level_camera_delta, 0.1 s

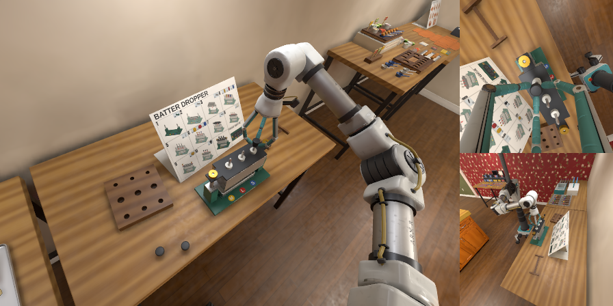R 167 535 491, 0 100 1, -33 1 -94, 27, tips 0 -20 198, 17 9 198, -17 10 198. Base. Camera 1627, 11 78 62, 99 -13 0

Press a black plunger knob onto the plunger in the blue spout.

R500485499500500500508t500495501i505503501m495503501 B500500500
